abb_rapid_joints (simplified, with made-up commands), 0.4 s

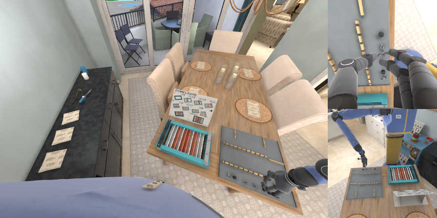R joints 79 81 -118 117 -54 -19 -51, 448 -553 123, 1 0 -100, -99 14 -1, 14, tips 0 -24 176, 15 26 178, -15 1 174. Torso joints 928. Base. Camera 126 17 976, 61 24 -76, 35 -94 -1
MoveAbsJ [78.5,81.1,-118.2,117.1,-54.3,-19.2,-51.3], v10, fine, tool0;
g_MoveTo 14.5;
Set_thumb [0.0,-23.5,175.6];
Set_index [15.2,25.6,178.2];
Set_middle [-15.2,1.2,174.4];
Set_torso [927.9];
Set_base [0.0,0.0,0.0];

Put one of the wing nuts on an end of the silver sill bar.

MoveAbsJ [78.6,72.2,-119.1,122.6,-56.9,-23.6,-31.4], v300, fine, tool0;
g_MoveTo 0.2;
Set_thumb [0.0,-15.6,173.0];
Set_index [15.2,13.8,174.8];
Set_middle [-15.2,1.6,174.7];
Set_torso [927.0];
